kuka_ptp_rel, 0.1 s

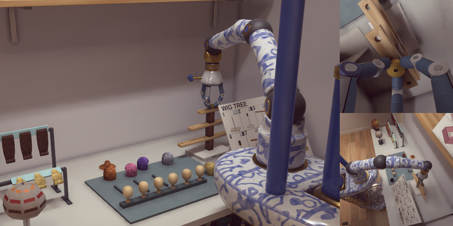R joints 31 55 22 60 -19 68 47, 626 -211 218, 1 0 -100, 53 -85 1, 19, tips 0 -17 145, 16 5 144, -15 11 145. Torso joints 588. Base. Camera -736 963 747, 78 -55 -30, -58 -82 1

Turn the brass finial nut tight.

PTP_REL {A1 -0.40, A2 0.07, A3 -0.64, A4 -0.35, A5 0.51, A6 0.44, A7 2.30}
GRIP(4.6)
SET_index({index_x -0.2, index_y 1.7, index_z -0.1})
SET_middle({middle_x -1.9, middle_y -1.7, middle_z 0.0})
